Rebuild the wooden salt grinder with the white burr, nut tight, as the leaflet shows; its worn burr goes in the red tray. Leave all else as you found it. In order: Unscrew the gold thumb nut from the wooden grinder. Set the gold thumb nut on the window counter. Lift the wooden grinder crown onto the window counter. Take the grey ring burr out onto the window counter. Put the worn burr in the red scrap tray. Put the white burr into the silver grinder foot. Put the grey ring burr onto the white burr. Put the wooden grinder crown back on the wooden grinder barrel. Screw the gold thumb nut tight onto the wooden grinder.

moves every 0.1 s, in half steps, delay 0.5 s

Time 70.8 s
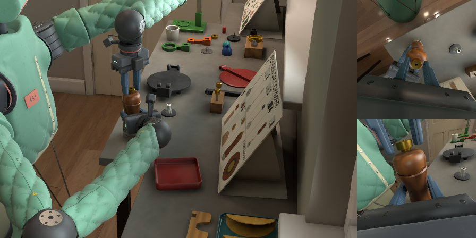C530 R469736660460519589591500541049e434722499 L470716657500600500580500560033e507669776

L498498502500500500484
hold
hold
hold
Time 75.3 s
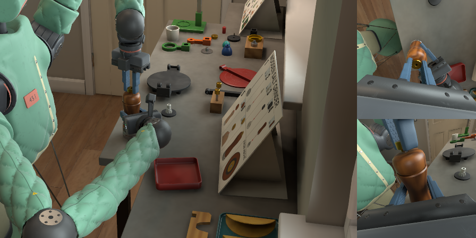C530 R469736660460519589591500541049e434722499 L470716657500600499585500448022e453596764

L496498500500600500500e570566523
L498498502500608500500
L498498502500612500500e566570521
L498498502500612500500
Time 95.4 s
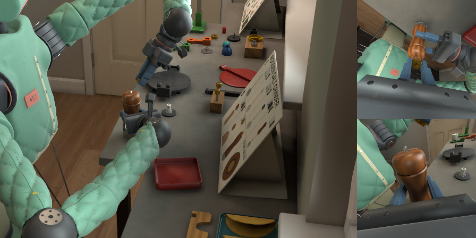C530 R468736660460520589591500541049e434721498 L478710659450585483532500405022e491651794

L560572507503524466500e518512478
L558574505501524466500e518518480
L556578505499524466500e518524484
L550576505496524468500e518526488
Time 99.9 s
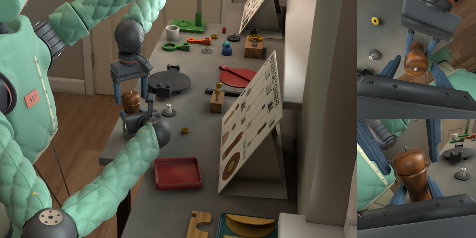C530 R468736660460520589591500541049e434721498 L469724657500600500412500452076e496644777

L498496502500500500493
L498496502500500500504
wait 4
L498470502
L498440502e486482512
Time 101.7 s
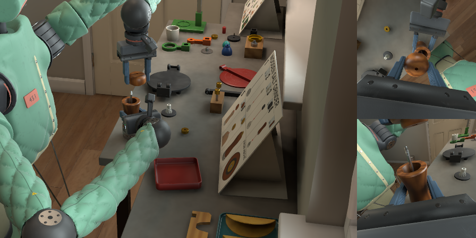C530 R468736660460520589591500541049e434722499 L476709659500600499406500467054e492642783

L575574539500534498500e510568530
L571578539500534498500e508568526
L563580537500534498500e508566522
L557584535500536498500e508562518
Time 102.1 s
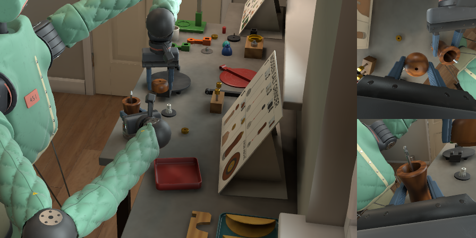C530 R468736660460520589591500541049e434721498 L496722667499600500400499498054e496660793

L538576523500528498500e508548512
L518564512500518500500
L504544504
L500524500
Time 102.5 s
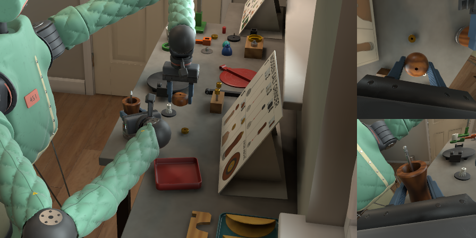C530 R468736660460520589591500541049e434722498 L510736674500600500402500519054e496669799

L498508500500500498500
hold
hold
L498498500
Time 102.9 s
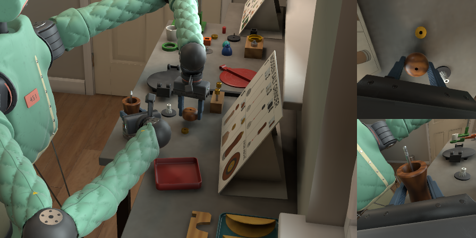C530 R468736660460520589591500541049e434721498 L517752678499600500407500536054e497679802

R498494500 L498498500500500500522
R498472500
R498446502
R498420502e508468502
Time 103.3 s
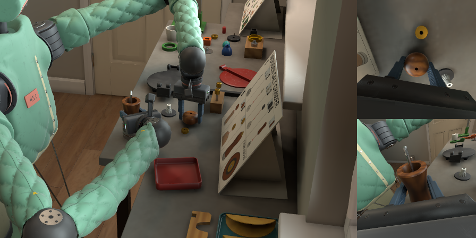C530 R468736660460520589591500541049e434721498 L517754678500600500407500537054e498681802

R498400502e510456504
R498392500e506452500
R498388500e510454506 L498494500
R500388500e510456506 L498474500e504506492
R498392500e510458508 L498452502500500500478e498486496
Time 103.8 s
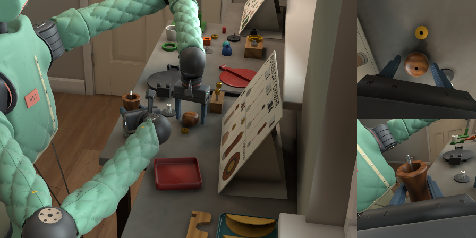C530 R468731660460520589591500541049e434719498 L517754678500600500407500537076e498681802

R492392496502498500500e508458506 L498436500e494470498
R486398492502494500500e506462506 L496440494498500502500e498476494
R478414484500492500500 L494462468490506504500e510500482
R472438478500490500500 L493486440482510508500e522516472
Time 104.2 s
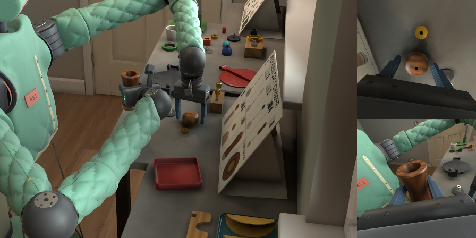C530 R468710660460520589591500541049e435708498 L517754678500600500407500537076e498681802

R460472467502488500500 L481506416474514512500e531534462
R453496461502486500500 L469514406470518514500e535548459
R455510465500486500500 L453512415468520516500e528556470
R466506475500488500500 L443506435468518518500e518556486
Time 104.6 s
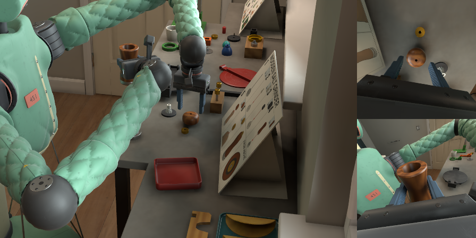C530 R467688659458520589590500543049e435698499 L517743678500600499407500537054e496676802

R480504490 L435498459468518519500e506556508
L426492483468520519500e494556528
L420484507468520521500e481558546
L414480527470518522500e469560564
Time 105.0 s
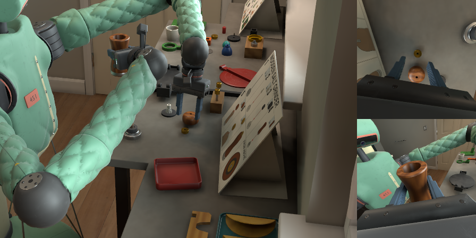C530 R460681653451519585587500550049e431696496 L514743662491598483411500546054e501681796

L413476547472518522500e459558569
L413476559474518524500e451558575
L431482549480514520500
L454496529486510514500
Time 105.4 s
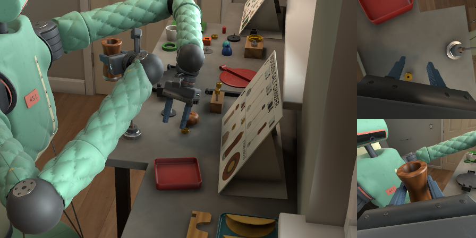C530 R456682649447519582584500554049e429698495 L499743653473589463419500559054e501693800

L474498512
hold
hold
hold
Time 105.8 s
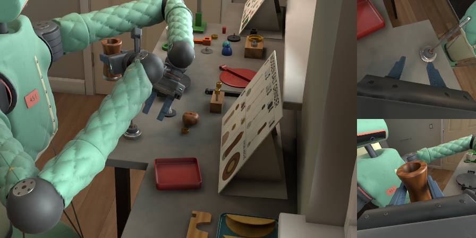C530 R456682649447520582584500554049e429698495 L482739662455575452427500568054e492703815

hold
L498498500
R496496500
hold
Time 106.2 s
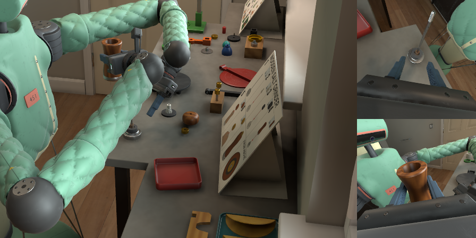C530 R456682649447519582584500554049e429698495 L477739665450571450429500571054e490706817

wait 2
L488508490
L476520480
R498498498 L466532469
L465536465e527512466
L468530470
L476520480
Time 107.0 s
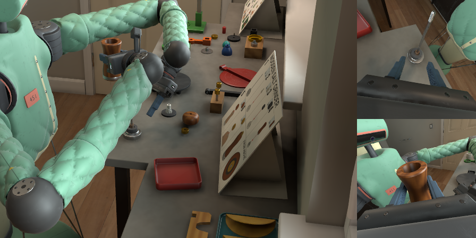C530 R456682649447519582584500554049e429698495 L477739665450571450429500571054e490706817

R498496502 L484512488
L490506492
L496502498
L498500500
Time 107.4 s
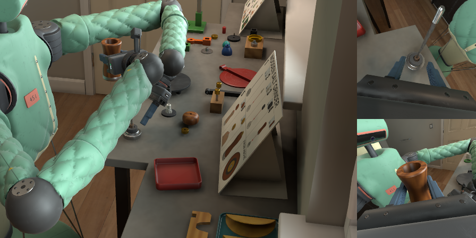C530 R456682649447519582584500554049e428698495 L472745659450571450429500571054e494708812

L498498502500500500476
hold
hold
hold
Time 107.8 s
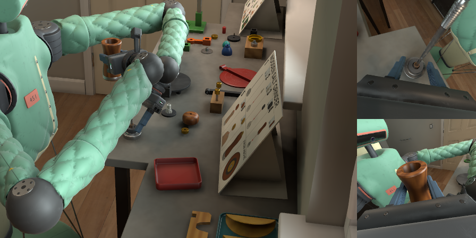C530 R456682649447519582584500554049e429698495 L468749655450571450429500571054e497709808

hold
hold
L498494500500500500493
L498472500
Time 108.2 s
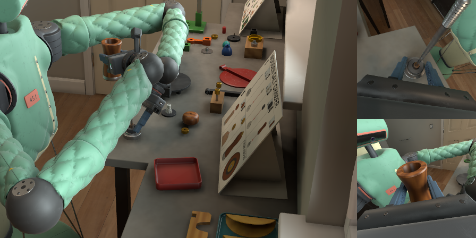C530 R456682649447519582584500554049e429698495 L468749655450571450429500571035e497709808

L498444500500500500504e502478496
L498414500e502462496
L498394500e502456496
L498388500e502456494
L498390500e502458492
L498394500e502460492
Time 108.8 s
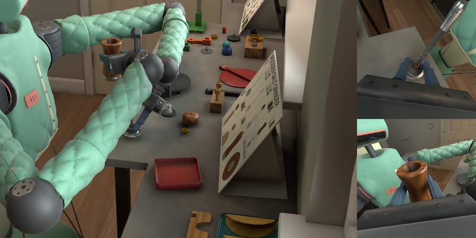C530 R456682649447519582584500554049e429698495 L468747655450571450429500571035e497708808

L500404500e502464490
L508430494498496500500e502474490
L518460486498492500500e504484490
L534500471500486500500
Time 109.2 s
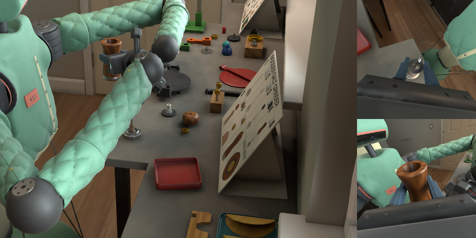C530 R456682649447519582584500554049e429698495 L468728655450571450429500571035e497698808

L549534455500482500500
L547566449500482500500
L539582453500484500500e524534470
L529596460500486500500e520536474
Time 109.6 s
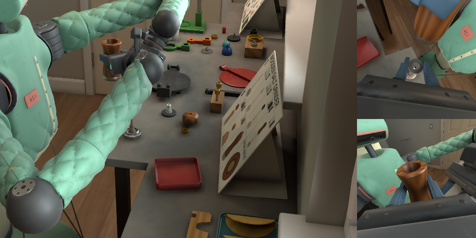C530 R456682649447519582584500554049e429698495 L469708654451571449428500569035e496688806

L520600468498488498500e516540478
L514606474500490498500e516546478
L510600480500490498500e512544486
L504590488e508542492
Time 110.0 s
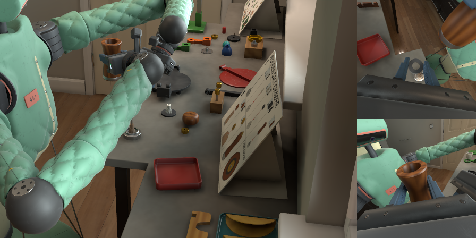C530 R456682649447519582584500554049e429698495 L478714646456571444421500562035e500691802

L500572496500496500500
L500546500
L498524502
L498508502
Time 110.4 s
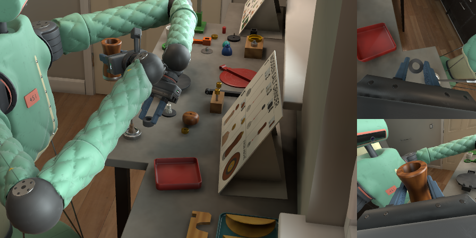C530 R456682649447519582584500554049e429698495 L483735639461571441417500555035e503698797

hold
L498498500
hold
L498498502500500500519
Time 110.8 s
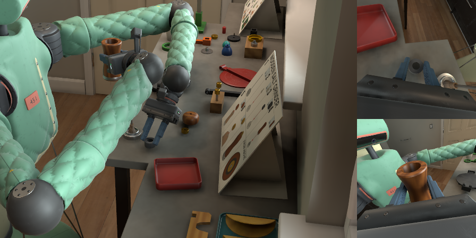C530 R456682649447519582584500554049e429699495 L484752637463570440415500552035e504705796

hold
hold
hold
L500496502
L508484514
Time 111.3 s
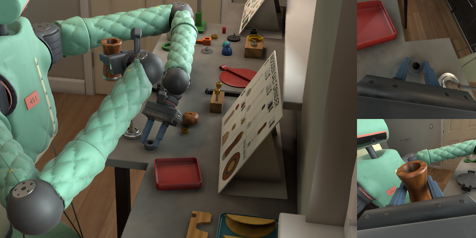C530 R456682649447519582584500554049e429699495 L484753637463571440415500552035e504705796

L516472528
L521460540
L523456546500500500480
L519458546500502500500e475492540
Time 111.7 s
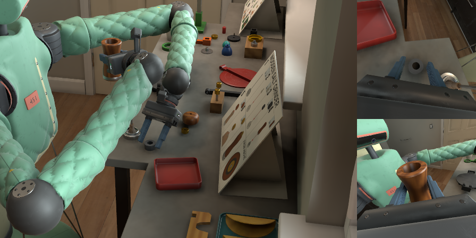C530 R456682649447519582584500554049e429699495 L484753637463571440415500552054e504705796

L509466542500506500500
L483476546500514500500
L455486553500520500500
L441488561500524500500e473510540
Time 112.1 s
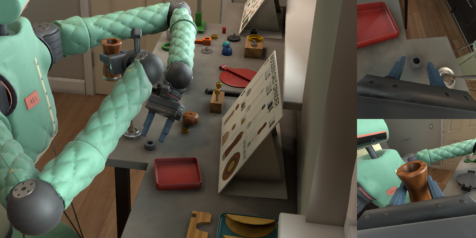C530 R456682649447519582584500554049e429699495 L487748642463571440415500552054e501705801

L443484559500524500500e475506534
L455486541500522500500e486504522
L470494520500514500500
L484496504500508500500
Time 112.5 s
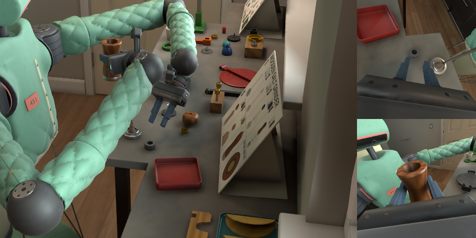C530 R456682649447519582584500554049e429699495 L488741651460571441417500556034e496703808

hold
hold
hold
L484514488
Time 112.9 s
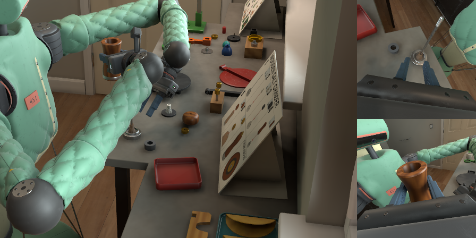C530 R455682649447520582584500554049e429699495 L478739663452571448427500568034e491704816

L470528474
L465536465
L466532467
L474522476
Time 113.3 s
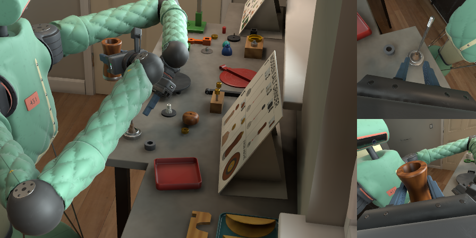C530 R456682649447519582584500554049e429699495 L476738663450571450429500571034e491704816

L484512488e510504486
Re504504502 L492504496
hold
hold
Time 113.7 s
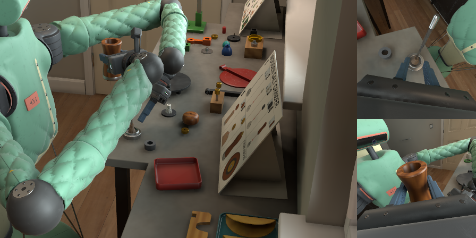C530 R456682649447519582584500554049e429699495 L471744659450571450430500571034e494706812

L498502500500500500475
hold
hold
hold
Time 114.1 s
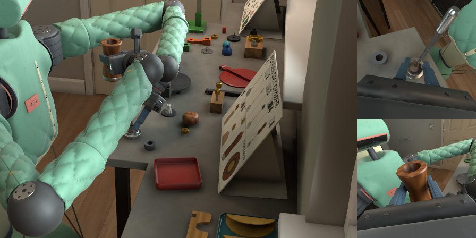C530 R456683649447519582584500554049e429700495 L468748655450571450429500571034e496707809

L498492502
L498470502500500500496
L498444500
L498416500
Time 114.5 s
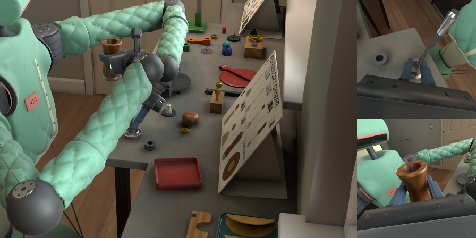C530 R456682649447519582584500554049e429699495 L468747655450571450430500571012e497706808

L498398500e500460496
L498390500e500454494
L498388500e500456494
L498394500e502464490
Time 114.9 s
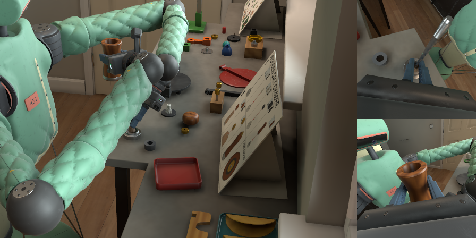C530 R456682649447519582584500554049e429699495 L468745655450570450429500571012e496705809

L498406498e502466490
L506428490500494500500
L516456476500488500500
L535490453500482500500
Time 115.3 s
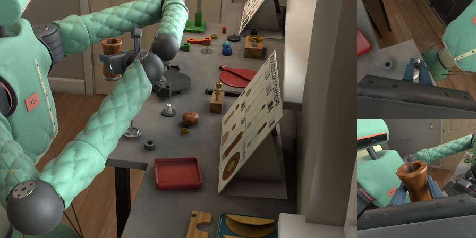C530 R456682649447519582584500554049e429699495 L468726655450571450429500571012e496696808

L549516431500480500500e531494452
L555536421500480500500e535498445
L555548419498478500500e535506441
L553556421498480500500e535512441
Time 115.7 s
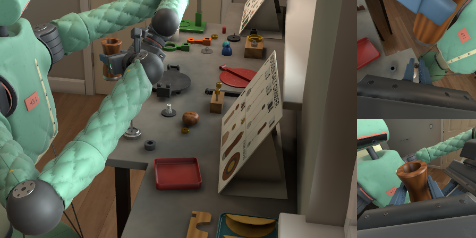C530 R456682649447519582584500554049e429699495 L469707654451571449428500570012e496687806

L553558423500480498500
L553560425500480498500
L551560425500480498500
L551562423500480498500e531514430
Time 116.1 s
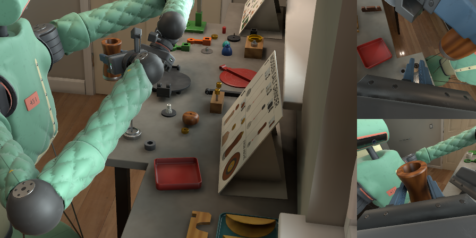C530 R456682649447519582584500554049e429699495 L478709642457571444420499560012e501685797

L549558423498480498500e527508428
L549556423498480498500e525504426
L547550429500478498500
L537540445500480500500
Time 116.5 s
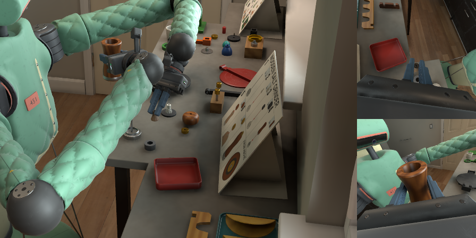C530 R456682649447519582584500554049e429699495 L489721625466571438412499548012e507686785

L523528466500484500500
L510514486
L502502498498496498500
hold
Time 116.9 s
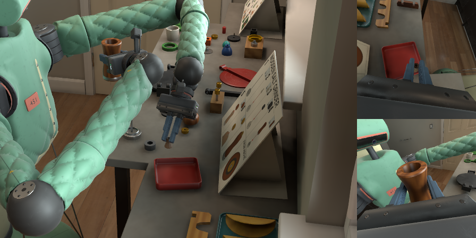C530 R456682649447519582584500554049e429699495 L500734608474571434407500536012e513686770

hold
L498514502
L498530502e506522492
L498538502
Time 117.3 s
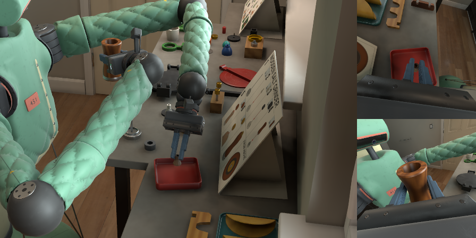C530 R456682649447519582584500554049e429699495 L505740599481571432403499526012e515685762

L500532502
L498524502
L498512502
hold
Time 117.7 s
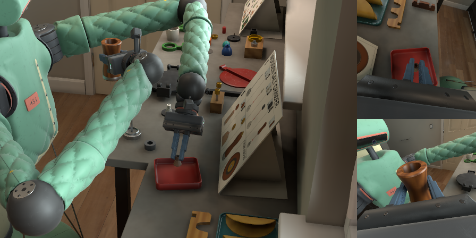C530 R455682649447519582584500554049e429699495 L505741599482570431403500525012e515685762

hold
hold
hold
L498498502500500500522
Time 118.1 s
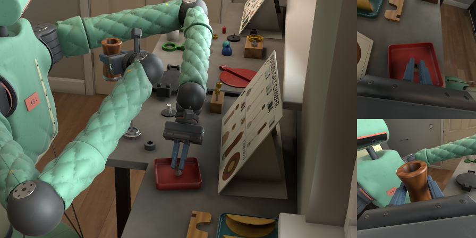C530 R456682649447519582584500554049e429699495 L506749599482570431403500525012e515688762

hold
hold
hold
L500494504
L504482518
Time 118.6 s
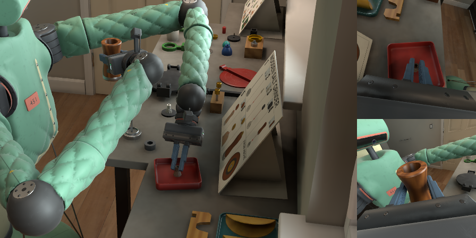C530 R456682649447519582584500554049e429699495 L506750599482570431403500525012e515689762

L507470536e492502532
L509458550e487500544
L507458556500502500500e485502552
L505468564500508500500
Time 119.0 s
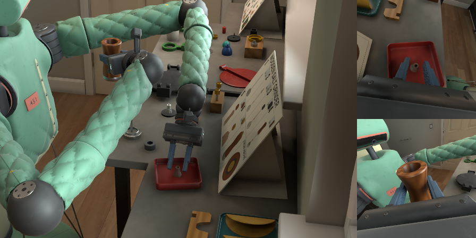C530 R456682649447519582584500554049e429699495 L506750600482570431403500525034e516689762

L497484576500512500500
L491494590500516500500e477546576
L486496606500520500500e469546588
L486494612500520500500e463544589
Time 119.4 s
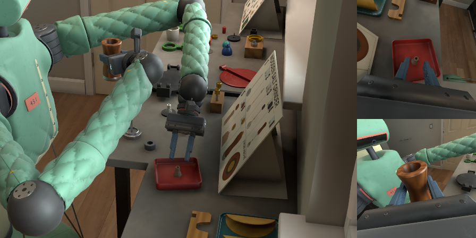C530 R456682649447519582584500554049e429699495 L507744607482570431403500525034e513687768

L488492614500520500500e459542585
L490492614500520500500e455536581
L494488614500518502500e451528579
L496486614502518502500e449524577
